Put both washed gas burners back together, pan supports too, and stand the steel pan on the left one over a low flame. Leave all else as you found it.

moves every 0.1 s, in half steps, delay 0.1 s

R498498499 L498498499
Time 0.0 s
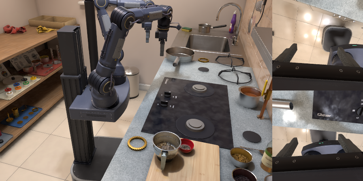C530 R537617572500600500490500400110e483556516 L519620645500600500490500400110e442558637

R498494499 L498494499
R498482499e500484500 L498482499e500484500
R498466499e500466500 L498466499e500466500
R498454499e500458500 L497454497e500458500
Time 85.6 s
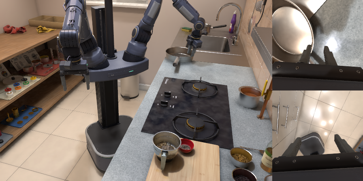C530 R433625469500600500401500486090e423545545 L596643635490597520544523413034e543535631

L501504522
L499500506500498500500
L499498502
hold
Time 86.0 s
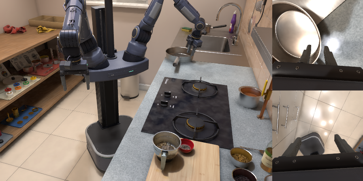C530 R433625469500600500401500486090e423545545 L597645641488597521548524415034e545536631

L498502500
L497512497
L495526495
L494532501
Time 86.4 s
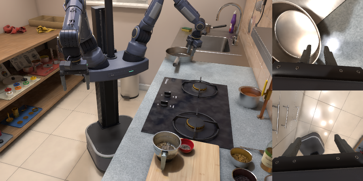C530 R433625470500600500401500486090e423545545 L597646640488597521548524416034e545537631

L494534508
L494536510500500500500
L496532509
L496530507
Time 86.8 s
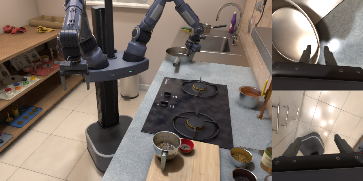C530 R433625469500600500401500486090e423545545 L596654641488597521548524416034e549540627

L494526508
L495514505
hold
hold
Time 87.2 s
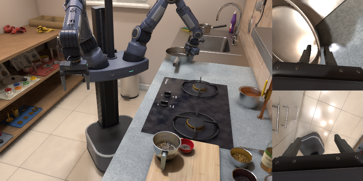C530 R433625469500600500401500486090e423545545 L595659642488597521548524416034e552542625

L499498502500500500466
hold
hold
hold
hold
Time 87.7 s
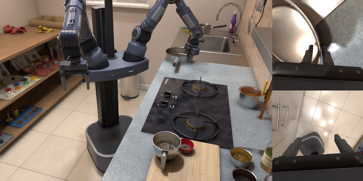C530 R433625469500600500401500486090e423545545 L595659642488597521548524416017e552542625

hold
hold
hold
R516502515500504500466 L500476500
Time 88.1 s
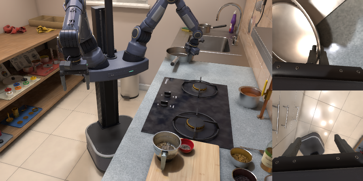C530 R432625469500600500401500486090e423545545 L595659642488597521548525416007e552542625

R536504530500506500500 L500452498
R554506543500508500500 L498442490500506500500
R566508552500512500500 L490438478502514501500
R573512556500514500500 L487452456503524503500
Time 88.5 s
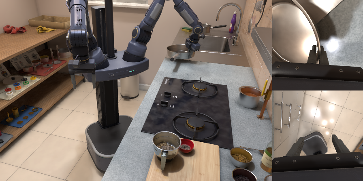C530 R442626476500600500400500492069e425542548 L595650641490597521545523414007e547538629

R578512559500514500500 L481466441503532503500
R581512563500514500500 L479476431502536501500
R577512562500514498500 L479480431502536501500
R577512562500514498500 L479482431505536503500
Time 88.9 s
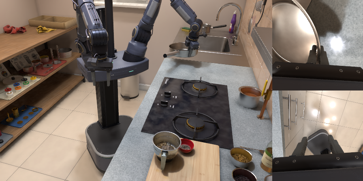C530 R460629489499600500400499503056e431539555 L592643627496597523523523405007e540534632

R581512563502516500500 L479486429504536501500
R581512561502514500500 L481488431504536501500
R579512561500514500500 L481490431504538501500
R579512561500514498500 L479490429504538501500
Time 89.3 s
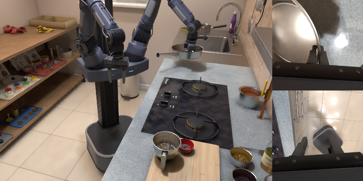C530 R478632502500600500401500514056e438537560 L588641611503597525495525403007e536533629

R576512560500514498500 L479490431502536501500
R571512557500514500500 L481488431504534499500
R564510550500512500500 L481488429504536499500
R546506538500508500500e535508518 L479490429504536499500
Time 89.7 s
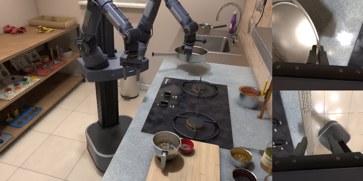C530 R495635515499600500403499525056e447538565 L584640595510597523468525409007e534533624

R531504525501506498500e526506514 L479490431504536499500
R516502515e514504505 L479488429504536499500
L480488427504536499500
L481488429503536497500
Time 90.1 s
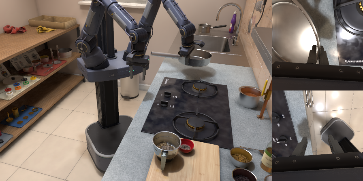C530 R501636519500600500404500528056e453539568 L580639579516597520444525421007e532535618

L481488429503536497500
L479490429503536497500
L479492429503536497500
L481492429503536497500e485516456
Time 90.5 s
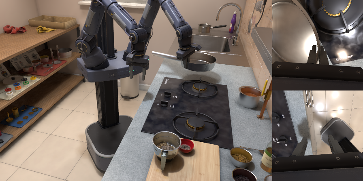C530 R501636519500600500404500528056e452539568 L576638565521597516426526438007e531537611

L481492429503536497500
L479494429503536495500
L481496429503536495500
L481498432503532495500
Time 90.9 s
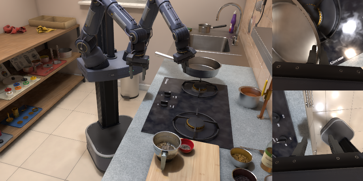C530 R501636519500600500404500528056e452539568 L572638549525596510412527461007e529540604

L483500440501530496500
L487500456501522496500
R499498502 L490498469501516496500
L495494487501508496500
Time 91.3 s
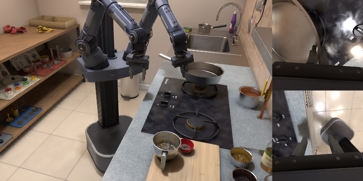C530 R501636519500600500404500528056e452539568 L568639535527596504405527482007e529544597

hold
hold
L499494502
L498494500502500493500
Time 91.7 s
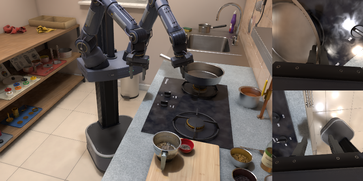C530 R501636519500600500404500528056e452539568 L568639533527596503405527486007e529545597

hold
R496498501 L499494502
hold
hold
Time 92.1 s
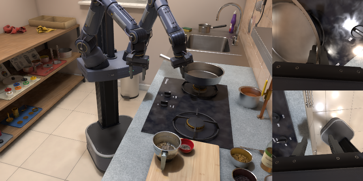C530 R501636519500600500404500528056e452539568 L568639533529596504405529486007e528545596

hold
L499510502
L499524502
L499524502
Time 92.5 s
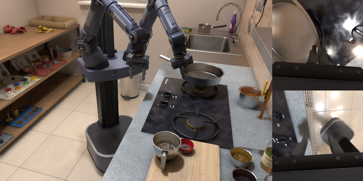C530 R501636519500600500404500528056e452539568 L568642533528596504405529486007e528545596

L499516502
L498514500
L499516502500500500525
L500508502
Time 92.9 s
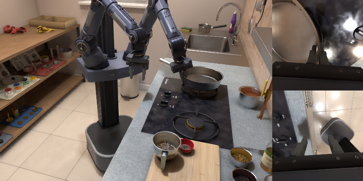C530 R501636519500600500404500528056e452539568 L568647533528596504405528486007e528547593

L501502504
hold
hold
hold
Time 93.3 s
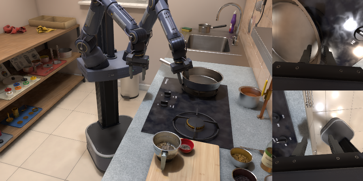C530 R501636519500600500404500528056e452539568 L568648533528596504405528486032e529548593

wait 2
L490476500
L484454502
L483436504
R500500502 L489432513498500500500
